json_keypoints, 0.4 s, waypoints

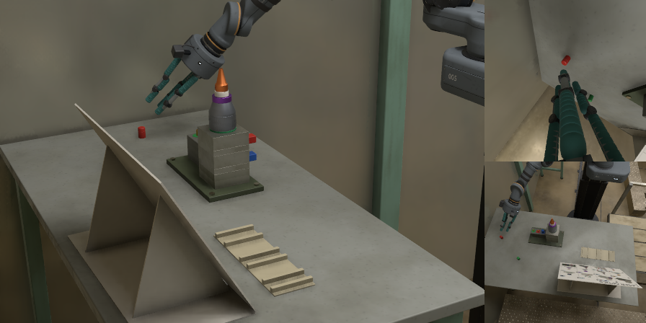R 583 -617 97, 58 -38 -72, -64 33 -69, 31. Camera 1237 1213 719, -40 -83 -38, -90 44 -2
{"arm": {"points": [512.7, -571.5, 183.8, 598.9, -624.9, 114.9, 566.3, -608.2, 79.8]}}

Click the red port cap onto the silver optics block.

{"arm": {"points": [524.9, -591.1, 133.9, 613.5, -652.8, 75.8, 586.5, -634.4, 37.1]}}
